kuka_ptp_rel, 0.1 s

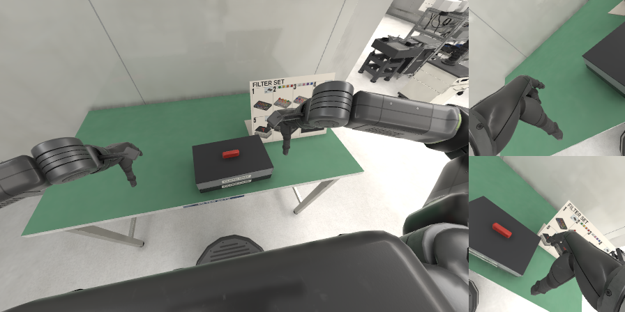R joints 83 66 -79 136 58 -80 67, 385 -216 250, -1 0 -100, 100 7 -1, 96, tips 15 -12 123, 24 106 124, 6 106 126, -10 40 66, -21 39 60. L joints 78 73 -86 134 47 -71 69, 389 257 192, 0 0 -100, -100 0 0, 72, tips 15 12 123, 15 -105 124, 7 -44 74, -10 -40 66, -21 -39 60. Torso joints 371. Base. Head -10 54. Camera 64 -13 633, 58 -10 -81, -17 -98 0

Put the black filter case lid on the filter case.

END
